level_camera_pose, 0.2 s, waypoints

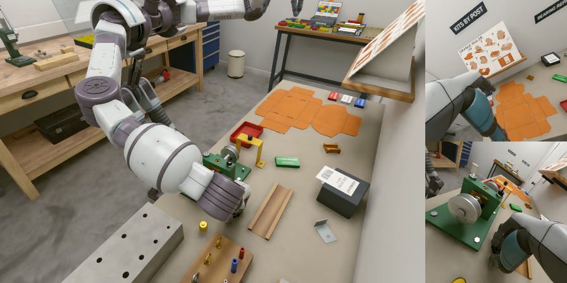R 66 636 433, 0 100 0, 56 0 83, 24, tips 21 38 153, 33 82 154, 9 82 154. L 292 193 1155, 0 100 -1, -91 0 42, 119, tips 22 14 152, 30 -130 154, 6 -130 154. Base. Camera 656, 0 63 78, 100 0 0
R516659358500600500556500583024t500500500i500500500m500500500 L573548539500600499409500542119t500500500i500500500m500500500 B500500500

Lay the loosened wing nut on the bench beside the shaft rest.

R516655358500600500555500583031t500492501i500501500m500502500 L573548538500600500409500542119
